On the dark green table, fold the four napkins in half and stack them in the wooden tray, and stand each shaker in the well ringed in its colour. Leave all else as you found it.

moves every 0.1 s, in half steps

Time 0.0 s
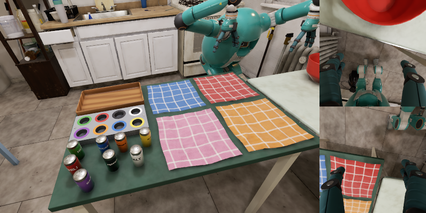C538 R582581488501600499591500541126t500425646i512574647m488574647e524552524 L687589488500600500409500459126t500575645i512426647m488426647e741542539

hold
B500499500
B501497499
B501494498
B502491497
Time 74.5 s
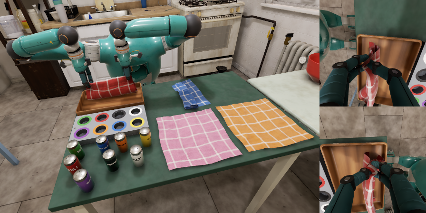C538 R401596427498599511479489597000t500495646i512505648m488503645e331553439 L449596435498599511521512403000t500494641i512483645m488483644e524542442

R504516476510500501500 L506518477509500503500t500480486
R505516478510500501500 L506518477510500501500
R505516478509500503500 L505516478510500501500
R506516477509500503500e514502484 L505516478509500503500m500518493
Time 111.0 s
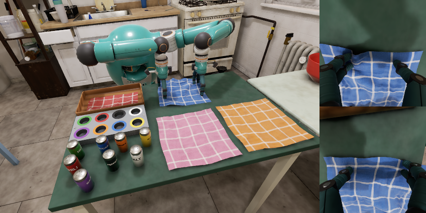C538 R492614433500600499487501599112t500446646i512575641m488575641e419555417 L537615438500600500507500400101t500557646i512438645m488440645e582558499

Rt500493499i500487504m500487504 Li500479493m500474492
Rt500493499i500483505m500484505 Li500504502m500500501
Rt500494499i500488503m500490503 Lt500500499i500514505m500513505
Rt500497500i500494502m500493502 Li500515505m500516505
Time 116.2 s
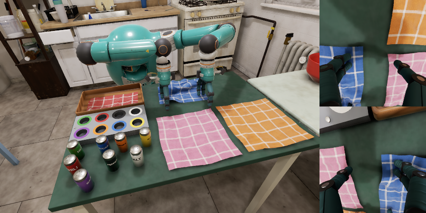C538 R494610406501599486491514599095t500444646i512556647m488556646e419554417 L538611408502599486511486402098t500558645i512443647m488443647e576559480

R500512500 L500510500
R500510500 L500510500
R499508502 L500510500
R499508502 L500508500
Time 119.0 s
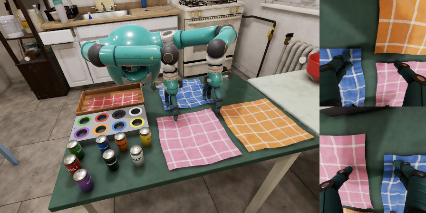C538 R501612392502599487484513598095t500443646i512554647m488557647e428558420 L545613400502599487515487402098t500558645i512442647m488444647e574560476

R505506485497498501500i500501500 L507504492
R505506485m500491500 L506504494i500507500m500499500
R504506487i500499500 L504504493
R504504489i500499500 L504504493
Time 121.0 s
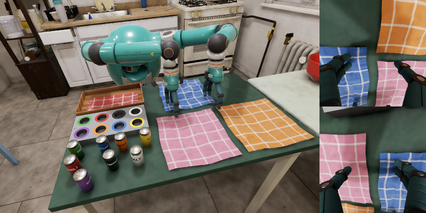C538 R501608393502599488482512598100t500441646i512557647m488558647e428557421 L545609402502599488516488402100t500559645i512442646m488443646e575559477

R489498545506500502500 L493498546506500502500
R490498556506500502500e481490494 L493498554506500500500
R488498561506500502500e481490494 L493498561506498500500
R486500563506500502500e483490494 L492498563506498502500
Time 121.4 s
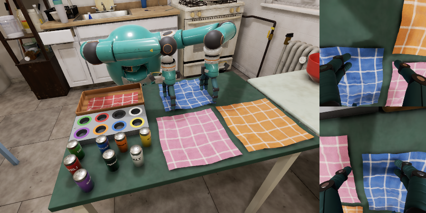C538 R499608406501600492482508598100t500441646i512558647m488558647e424555419 L543608416502600492517492402099t500559645i512442646m488442646e578558485

R486500561508500501500e485490495 L493500561508500503500
R488498555508500501500e487494496 L493500554508500503500
R489500547506500502500 L493500546506500502500
R492504537504500501500 L494502538504500499500
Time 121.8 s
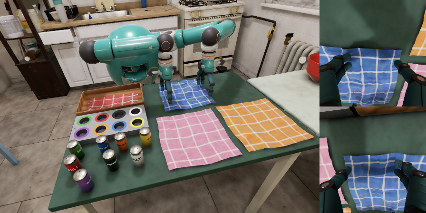C538 R496608418500600496482504598100t500441646i512558647m488558647e421554418 L542608427501600497517497402099t500559645i512442646m488442646e580557493

R494504530504500501500 L496504532
R494506525504500501500 L498506527504500501500
R494506523 L497508522
R496508518502500501500 L496508520
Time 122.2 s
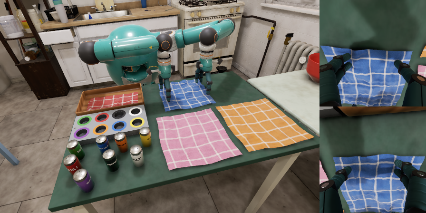C538 R495609423500600498482502598100t500441646i512558647m488558647e420554418 L541610433500600499517499402099t500559645i512442646m488442646e581557497

R498508514 L496508518502500501500
R498506512502500501500 L499508515
R499504510 L499506508
L499502504
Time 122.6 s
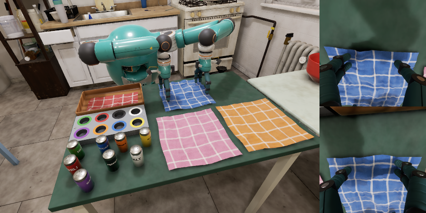C538 R494610426500600499482501598100t500441646i512558647m488558647e420555417 L541611436500600499517499402099t500559645i512442646m488442646e582557499

hold
hold
R500504500 L500502500
R499506502 L500506500
R501510503 L498512499
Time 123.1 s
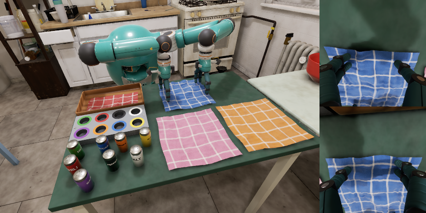C538 R494611426500600499482501598100t500441646i512558647m488558647e420555417 L541611436500600499517499402099t500559645i512442646m488442646e582557499

R503512503 L498512499
R503514503 L497514501
R501512503 L497512501
R501510503 L498510499
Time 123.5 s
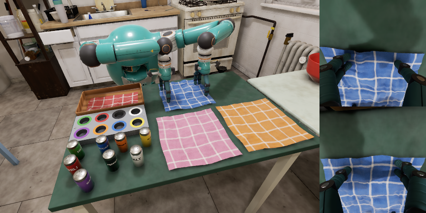C538 R495614427500600499482501598100t500441646i512558647m488558647e421557417 L540614436500600499517499402099t500559645i512442646m488442646e582558499

R501508503 L498508499
R502506501
Ri500501500 L500504500
R502506501i500501499
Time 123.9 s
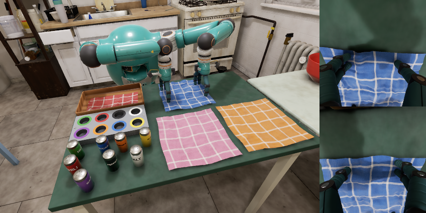C538 R495614427499600500482500598100t500441646i512557647m488558647e421557417 L540615436500600500517500401100t500559645i512442646m488442646e582558499

Ri500501499 Li500500501m500499501
Rt500504500i500497500m500496500 Lt500496501i500505501m500505501
Rt500512500i500488500m500488500 Lt500488500i500513500m500513500
Ri500487500m500487500 Li500512500m500512500
Rt500509500i500487500m500487500 Lt500492500i500512500m500512500
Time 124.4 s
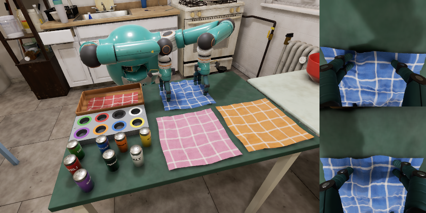C538 R495614427500600500482500598090t500446646i512553646m488554646e421557417 L540615437500600500517500401088t500552646i512446646m488447646e582558499

Rt500506500i500487501m500487501 Lt500495500i500513500m500513500
Rt500505500i500487501m500487501 Lt500496500i500513500m500513500
Rt500506500m500487500 Lt500495500i500513501m500512501
Rt500507500i500495500m500490500 Lt500494500i500506501m500505501
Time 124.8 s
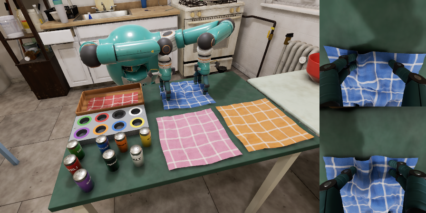C538 R495614428500600500482500598071t500455646i512543647m488543647e421557417 L540615437500600500517500402070t500545646i512457646m488457646e582558499

Rt500507500i500500499m500495500 Lt500493500i500505500m500505500
Rt500503500i500494500m500495500 Lt500496500i500505500
Rt500515498i500482498m500484498 Lt500496500i500505500
Rt500527493i500473495m500473494 Li500501500m500505500
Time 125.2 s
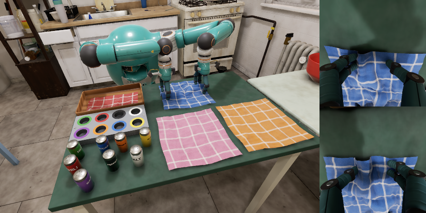C538 R495614427500600500482500598063t500460646i512541646m488539646e421557417 L540615437500600500517500402064t500539646i512457647m488459646e582558499

Rt500531490i500471493m500469492 Lt500495499i500504500m500504500
Rt500521493i500479495m500478495 Lt500482496i500515498m500514498
Rt500507500i500490500m500490500 L501504498498500499500t500501500i500505500m500504500
Rt500496504i500499503m500499503 L501504498t500505501i500505500
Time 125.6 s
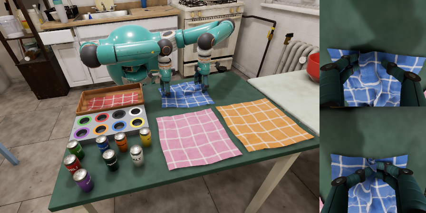C538 R495615427500600499482501598001t500491638i512510641m488508641e421558417 L540615436500600500517500402046t500528644i512462646m488467646e582558499

Rt500493506i500502504m500502504 Li500503501
Rt500494504 L501504498i500504501
Rt500496503i500502502m500501502 Lm500497501
Rt500497502 Li500505501m500497501
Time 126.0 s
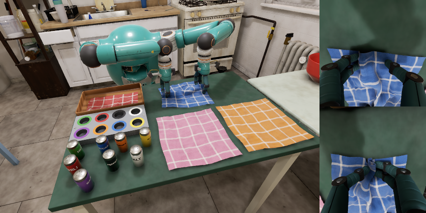C538 R495615427500600499482501598008t500485643i512511645m488509645e421557417 L540615436500600500517500402056t500536645i512462647m488465647e582558498

Rm500501502 Li500506501
Rt500497501 Li500506500
Rt500497501i500502501 Li500507500
Rt500500501i500500501m500500501 Lm500498500
R501502498t500510497i500492498m500493498 L501500496i500507500
R501500498t500520491i500484494m500485493 L501496496t500505500i500503500m500493500
Rt500526485i500479490m500479489 L502494494502502501500t500513500i500491500m500486500
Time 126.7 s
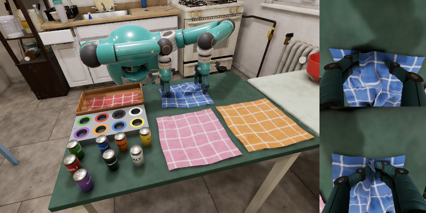C538 R495614427500600499482501598000t500491642i512506644m488504644e421557417 L540615436500600500517500402056t500537645i512466647m488462647e582558498

Rt500521488i500482491m500482491 L501492496506504502500t500513500i500486500m500488500
L500496494i500487500m500493500
L499498491
Rm500482491 L501500492
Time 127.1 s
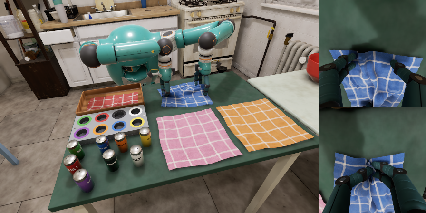C538 R495614427500600499482501598000t500492641i512505644m488503644e421557417 L540613435499600503516503401080t500549646i512453647m488451647e581558496

Rt500520488 L501500492
L500500494
Rt500521488i500483491m500482490 L499500496
L501502498
